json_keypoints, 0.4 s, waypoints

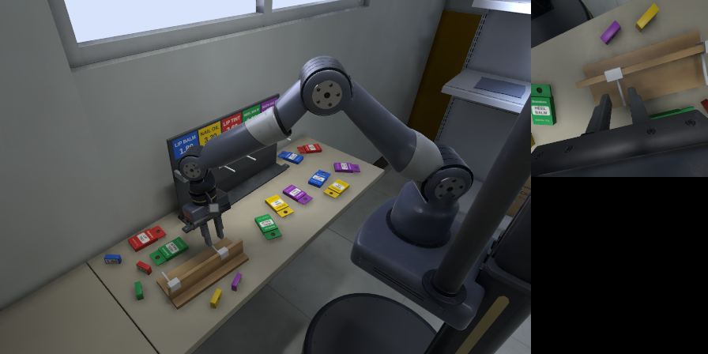R 447 389 89, -19 1 -98, 8 100 0, 28. Base. Camera -53 747 737, 54 -60 -59, -73 -68 2
{"arm": {"points": [469.7, 388.0, 206.6, 444.7, 365.6, 89.0, 448.4, 413.1, 88.8]}, "base": [0.0, 0.0, 0.000]}

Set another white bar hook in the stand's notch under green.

{"arm": {"points": [468.5, 387.2, 156.5, 443.5, 364.8, 38.8, 447.2, 412.2, 38.6]}, "base": [0.1, 0.0, 0.000]}
